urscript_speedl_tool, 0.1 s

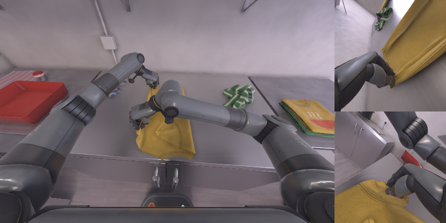R -122 416 277, -18 98 -1, -98 -18 -4, 0, tips 15 39 124, 24 52 125, 6 52 125, -13 48 121. L -93 452 621, -2 95 30, -100 0 -6, 0, tips 15 -37 124, 24 -52 125, 6 -52 127, -13 -48 121. Base. Head 0 49. Camera 485, 0 75 66, 100 0 0

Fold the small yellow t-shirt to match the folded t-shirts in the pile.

speedl(in_tool([0.000, -0.082, -0.076, -0.21, 0.02, 0.01]), a=5) # right
rq_move(255) # right
set_thumb([0.000, 0.000, 0.000]) # right
set_index([0.000, 0.000, 0.000]) # right
set_middle([0.000, 0.000, 0.000]) # right
set_ring([0.000, 0.000, 0.000]) # right
speedl(in_tool([-0.003, -0.013, -0.012, -0.18, -0.01, 0.06]), a=5) # left
rq_move(255) # left
set_thumb([0.000, 0.000, 0.000]) # left
set_index([0.000, 0.000, 0.000]) # left
set_middle([0.000, 0.000, 0.000]) # left
set_ring([0.000, 0.000, 0.000]) # left
set_base([0.000, 0.000, 0.00])
set_head([0.00, 0.00])
